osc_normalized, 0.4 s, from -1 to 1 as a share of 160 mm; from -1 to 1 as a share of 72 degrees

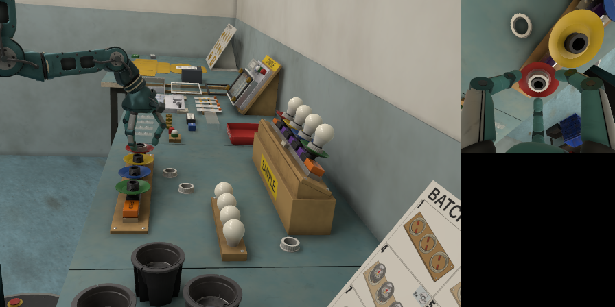R 354 163 882, 0 0 -100, -94 -34 0, 65, tips 0 -40 152, 36 21 153, -35 20 153. Base. Camera 643 -1067 1318, -2 94 -34, 100 5 7

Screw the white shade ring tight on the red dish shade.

[0.001, 0.000, -0.038, 0.000, 0.000, 0.000, 0.53, 0.000, 0.100, -0.004, -0.090, -0.051, 0.000, 0.091, -0.052, 0.001, 0.000, 0.000, 0.000]
